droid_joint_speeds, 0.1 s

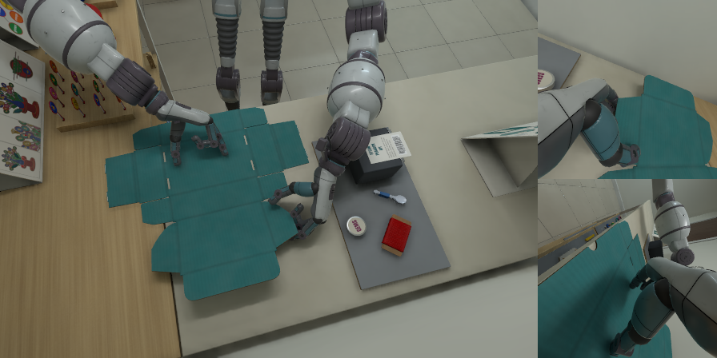R joints 67 53 -88 105 85 -20 -81, 623 -94 838, 62 19 -76, -29 96 1, 78, tips 20 -10 151, 22 121 155, 9 55 93. L joints 32 20 -17 86 41 -48 60, 795 129 851, 21 -81 -55, -88 -40 26, 44, tips 22 -14 150, 22 -101 151, 9 -54 93. Torso joints 546. Base. Camera 1036 75 1633, -40 2 -92, -4 100 4

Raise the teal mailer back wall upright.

[0.00, 0.01, 0.00, 0.00, 0.01, 0.00, -0.01, 0.47, 0.000, 0.000, 0.000, 0.000, 0.000, 0.000, 0.000, 0.000, 0.000, -0.17, -0.02, 0.09, 0.29, 0.10, 0.03, 0.11, 0.63, 0.000, 0.000, 0.000, 0.000, 0.000, 0.000, 0.000, 0.000, 0.000, 0.000, 0.000, 0.000, 0.00]
